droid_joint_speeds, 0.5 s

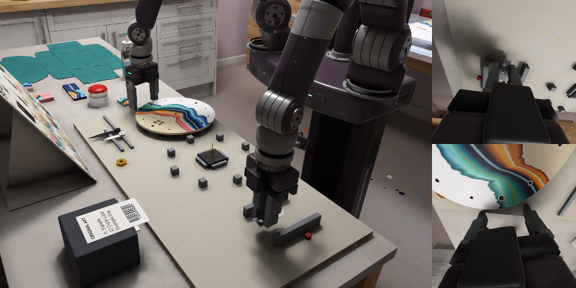R joints 28 35 25 96 1 23 -136, 403 -372 36, 1 0 -100, 96 30 1, 80. L joints 12 26 38 87 0 28 -13, 446 273 57, 2 0 -100, -1 -100 0, 23. Torso joints 715. Base. Camera 862 685 562, -50 -70 -51, -83 56 3

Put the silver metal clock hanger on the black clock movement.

[0.00, 0.00, 0.00, 0.00, 0.00, 0.00, 0.00, 0.15, -0.03, -0.03, 0.00, 0.02, 0.00, 0.01, -0.10, 0.82, 0.000, 0.000, 0.000, 0.000]
